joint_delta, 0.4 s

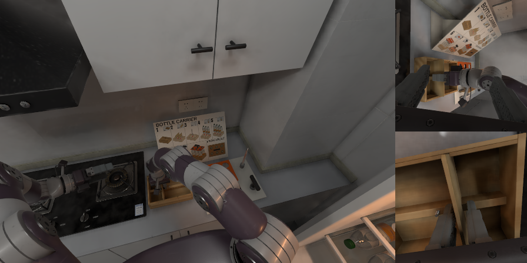R joints -29 74 24 48 0 34 31, 489 45 851, 1 0 -100, 3 100 0, 20. L joints 34 46 30 80 -107 -70 -89, 502 250 1081, 42 -80 -43, -20 -54 82, 94. Torso joints 871. Base. Head -16 47. Camera 20 -19 1747, 66 -19 -73, -27 -96 0

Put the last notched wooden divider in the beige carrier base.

R500460511528500501500500 L500499500501500500499500 B500500500
